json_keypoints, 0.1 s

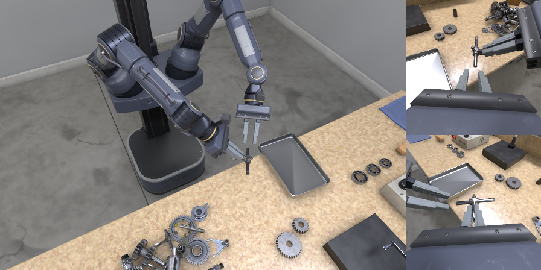R 703 66 1025, 51 57 -65, 80 -60 10, 4. L 664 135 1017, 62 -43 -65, -57 -82 0, 22. Camera 1084 -262 1753, -55 28 -79, 46 89 0
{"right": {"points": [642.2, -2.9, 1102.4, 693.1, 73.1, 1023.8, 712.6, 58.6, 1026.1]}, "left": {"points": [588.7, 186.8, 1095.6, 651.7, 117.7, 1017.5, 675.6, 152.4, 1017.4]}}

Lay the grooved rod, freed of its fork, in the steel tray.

{"right": {"points": [641.5, 0.1, 1103.9, 694.3, 75.3, 1026.0, 710.3, 63.4, 1028.0]}, "left": {"points": [591.5, 183.1, 1094.9, 655.5, 114.3, 1017.5, 679.1, 149.2, 1017.4]}}
